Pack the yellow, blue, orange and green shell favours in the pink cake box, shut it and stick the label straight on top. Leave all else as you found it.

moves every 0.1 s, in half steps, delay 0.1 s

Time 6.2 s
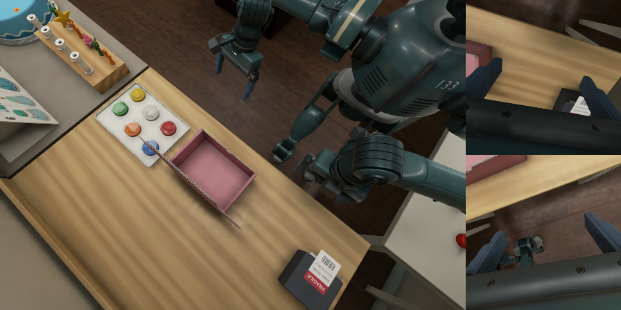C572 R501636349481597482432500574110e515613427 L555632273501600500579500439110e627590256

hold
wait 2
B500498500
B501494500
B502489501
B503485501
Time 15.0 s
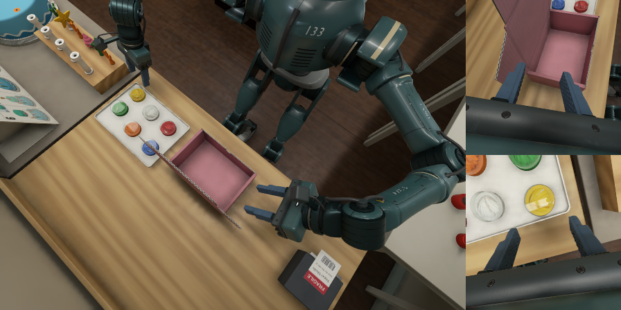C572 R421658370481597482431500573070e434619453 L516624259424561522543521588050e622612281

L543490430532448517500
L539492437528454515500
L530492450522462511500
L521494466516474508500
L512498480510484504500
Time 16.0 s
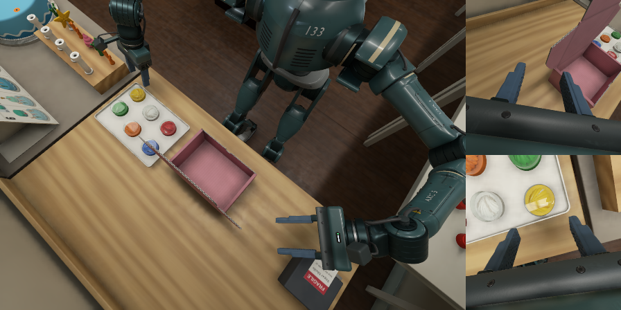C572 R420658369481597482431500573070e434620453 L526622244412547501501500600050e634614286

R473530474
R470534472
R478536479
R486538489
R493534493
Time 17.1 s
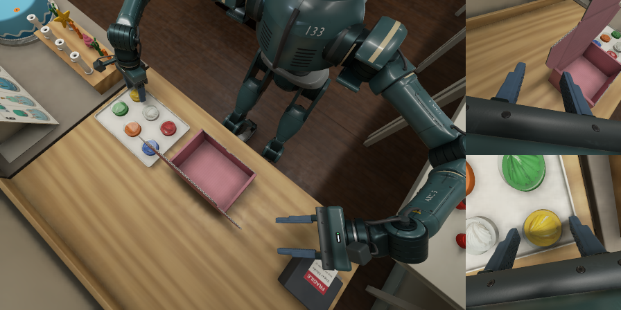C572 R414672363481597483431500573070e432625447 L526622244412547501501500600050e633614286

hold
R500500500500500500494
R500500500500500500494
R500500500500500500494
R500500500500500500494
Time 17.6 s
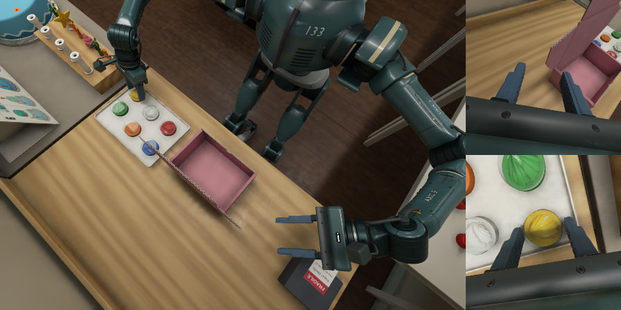C572 R414672363481597483431500573055e432625447 L526622244412547501501500600050e633614286

R500500500500500500494
hold
R500496500
R500480500500500500494
R501462498
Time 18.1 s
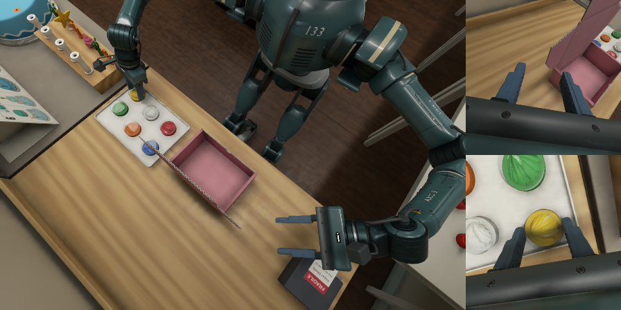C572 R414670363481597483431500573053e432625447 L526622244412547501501500600050e633614286

R506444494
R514438485
R532446463
R552462442500498500500
R563474428e485508421
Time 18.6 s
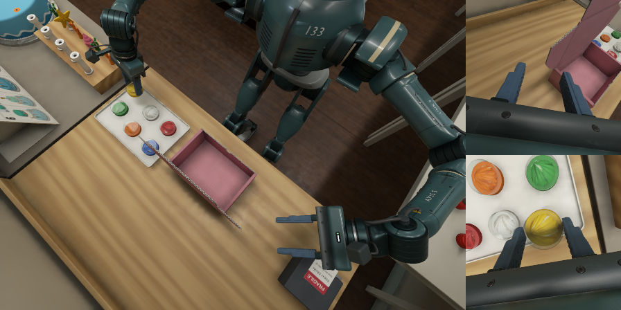C572 R421656356482597482431500572053e429625437 L526622244412547501501500600050e634614286

R567480424500498500500e490510409
R568482422500498500500e495508405
R568484422500496500500e499496406
R567484424e501472414
R569484425e505464419
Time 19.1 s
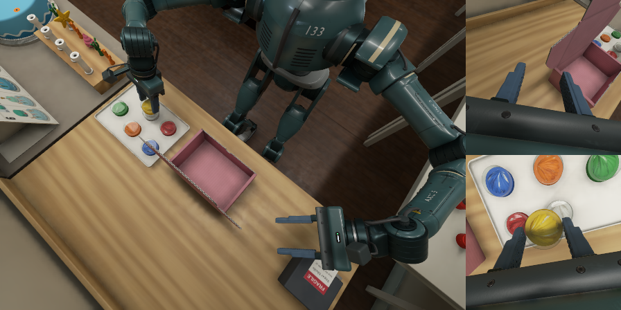C572 R439652336482597482429499571053e428624413 L526622244412547501501500600050e634614286

R569486425498498499500e512456416
R570490423498496499500e519470415 L500500500
R568490422e527478409
R570492423500496500500e532472414 Le501498498
R569496425e537472417
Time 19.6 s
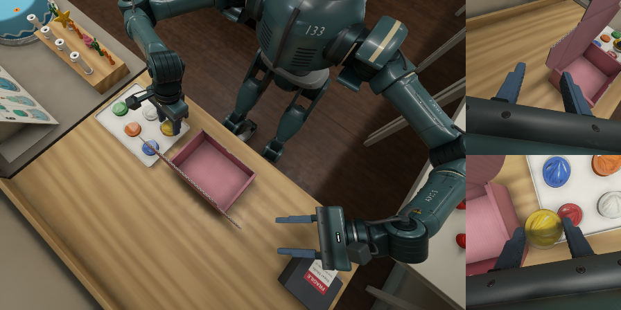C572 R457649315482597482428499569053e434616390 L526622244412547501501500600050e633614286

R570496423498496499500
R570500423
R570498423498496499500
R570498423
R570498423499496502500
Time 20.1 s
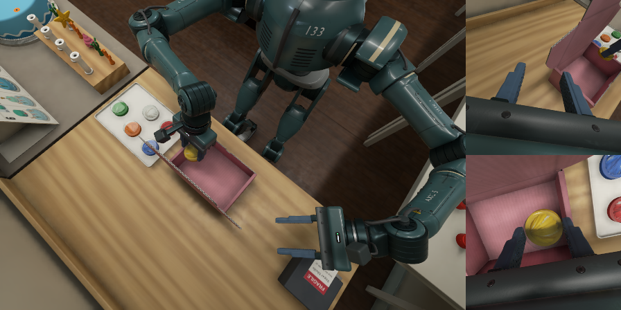C572 R476648295483597481426500567053e449612368 L526622244412547501501500600050e634613286

R566500426499496502500
R562500433
R548500448498498499500
R534498464
R516498482
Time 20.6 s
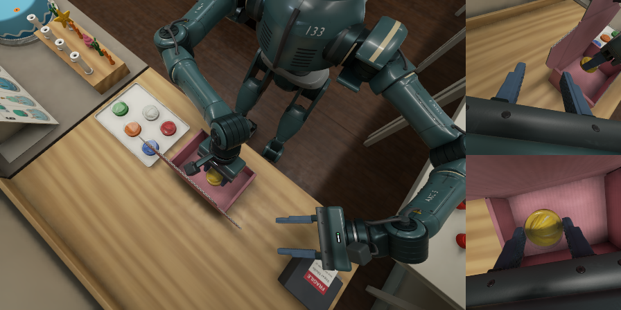C572 R491648279483597481424500565053e466609355 L526622244412547501501500600050e634613286

hold
hold
hold
R495516497
R491536492
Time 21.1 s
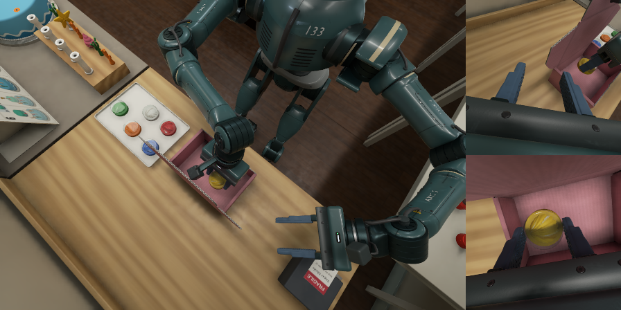C572 R492648279483597480424500565053e467609355 L526622244412547501501500600050e634613286

R486554489
R487562487
R490558489
R494550494
R497542498
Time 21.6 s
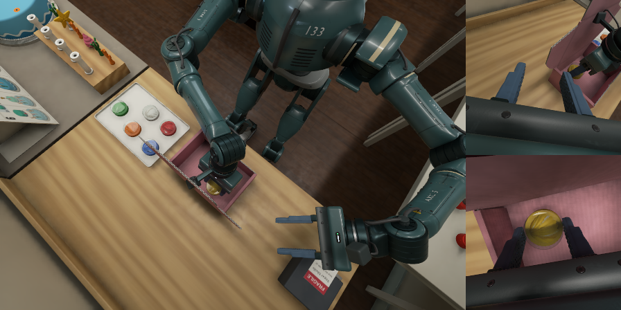C572 R488662276483597481424500565053e467615355 L526622244412547501501500600050e634613286

R498538499
R500534500
R500528500
R500516500
hold
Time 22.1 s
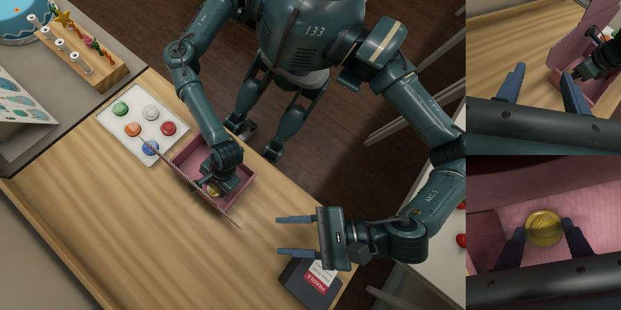C572 R488672276483597480424500565053e467620355 L526622244412547501501500600050e634613286

hold
hold
R500500500500500500517
hold
hold
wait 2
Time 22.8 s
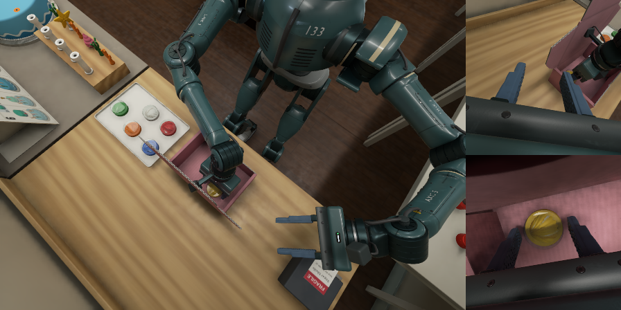C572 R488672276483597480424500565070e467620355 L526622244412547501501500600050e634613286

hold
R502490501
R502472504
R506450509e495482501
R511428513e495470501
R514412520e492462502
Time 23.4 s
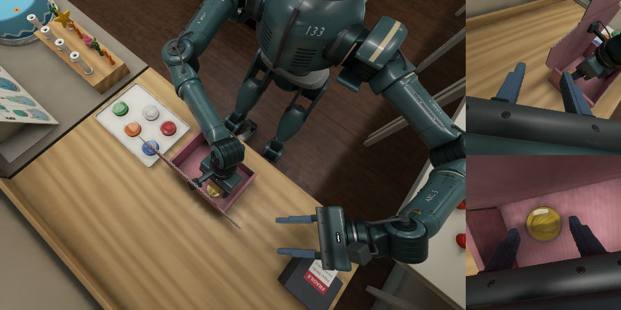C572 R489664277483597480424500565070e466616355 L526622244412547501501500600050e634613286

R511404528
R489424540500498500500
R456454553499496502500
R429482562498494503500
R420500566496494502500
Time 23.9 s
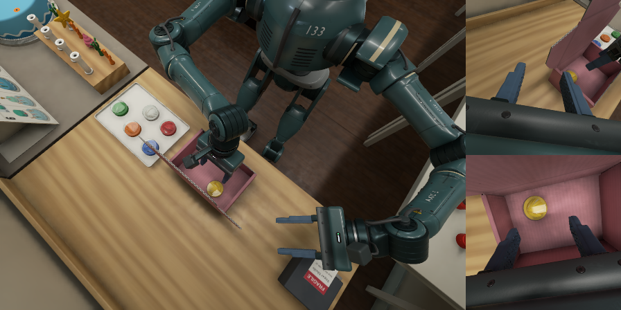C572 R485646287483596479423500564070e454609363 L526622244412547501501500600050e634613286

R418506565496494502500
R418508562498494503500
R418506562498494503500
R418508562496494502500
R419510560496492502500
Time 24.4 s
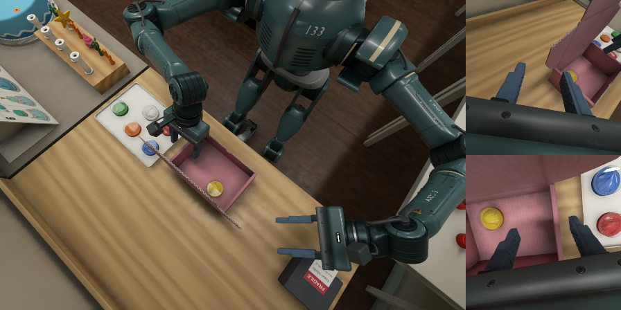C572 R463647304481595474419500559070e437612385 L526622244412547501501500600050e634613286

R417516559495492504500
R419526552495490504500
R425540543494488506500
R439542531494488506500
R457536521495490504500
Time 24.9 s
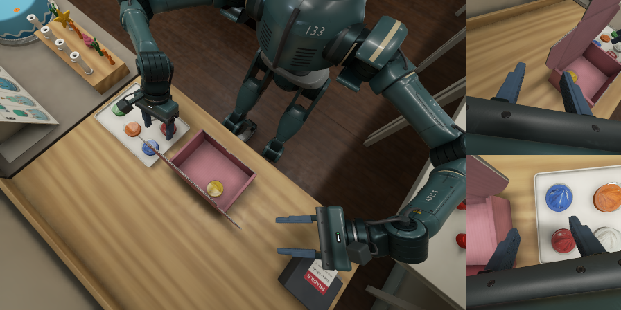C572 R442654318481592467414500551070e429618407 L526622244412547501501500600050e634613286

R475522510496494502500
R489510503
hold
R500500500
hold
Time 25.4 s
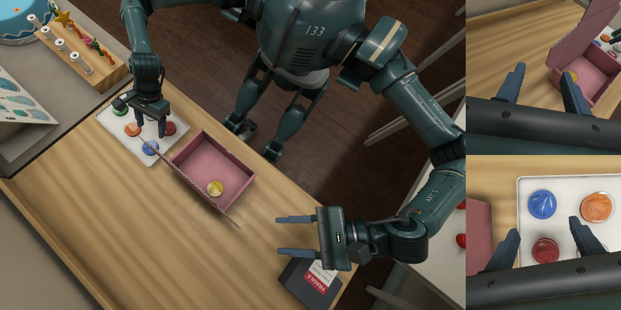C572 R437658320481591464412500548070e428619411 L526622244412547501501500600050e634613286

R496504495
R490512482
R483524471
R478532463
R480536467
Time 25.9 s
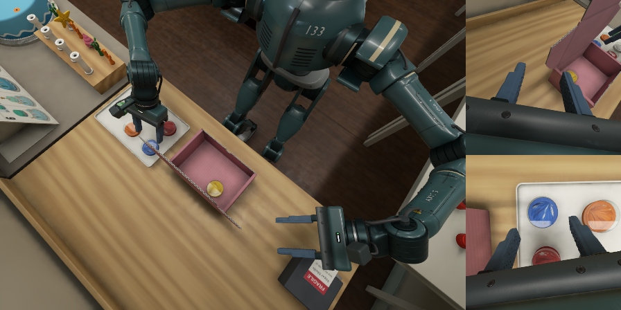C572 R434662314481591465412500548070e429621407 L526622244412547501501500600050e634613286

R487538478
R493536489
R494532494
R498524496
hold
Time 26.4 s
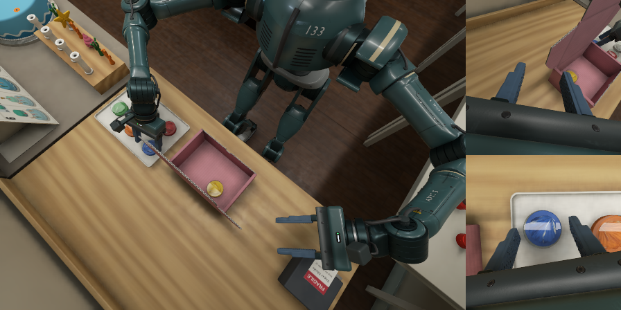C572 R432671311480591465412500548070e430624404 L526622244412547501501500600050e634613286

hold
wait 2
R500500500500500500494
hold
R500500500500500500494
R500500500500500500494
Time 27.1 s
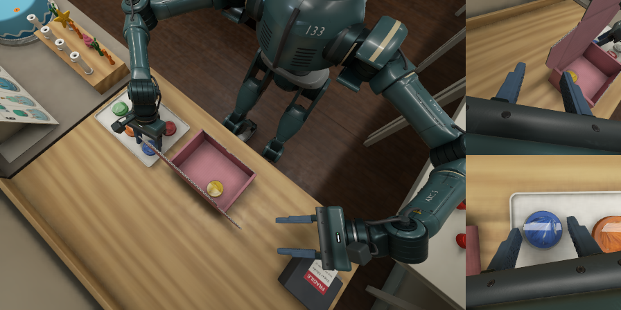C572 R432671311480591464412500548063e430625404 L526622244412547501501500600050e634613286

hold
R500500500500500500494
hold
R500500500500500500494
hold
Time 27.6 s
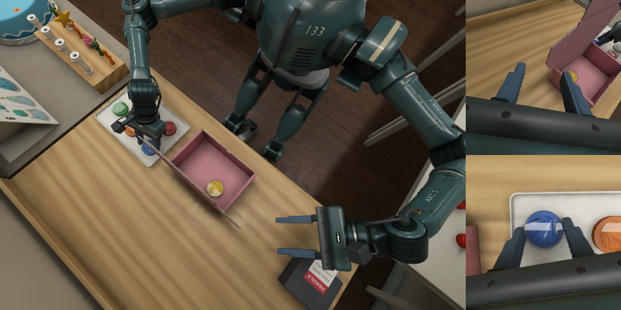C572 R432671311480591464412500548053e430625404 L526622244412547501501500600050e634613286

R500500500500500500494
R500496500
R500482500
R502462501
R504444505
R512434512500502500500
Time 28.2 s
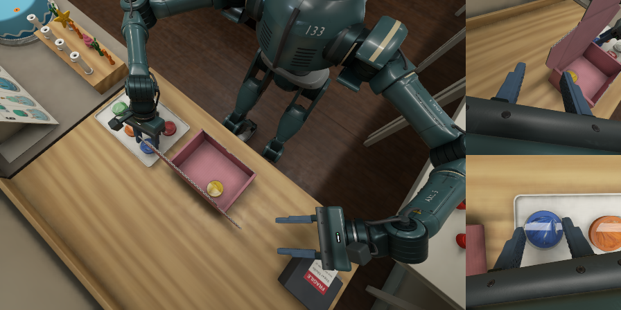C572 R432664311480591464412500548053e430622404 L526622244412547501501500600050e634613286

R529432525500506500500
R552438534500508500500
R572450525500510500500
R582462503502510501500
R586476470503512499500
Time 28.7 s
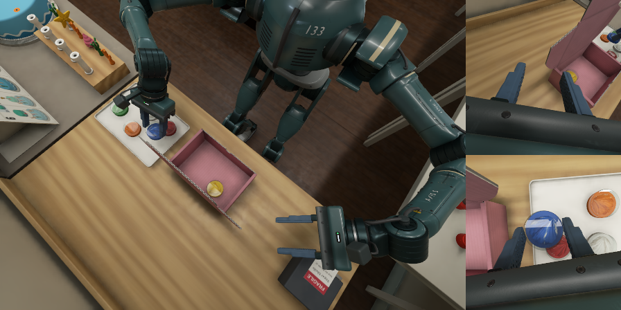C572 R447649316477591466416500554053e430615402 L526622244412547501501500600050e634613286

R581490444501512498500
R575498431500510500500
R573498430500510500500
R570498431498510499500
R565498436498508499500
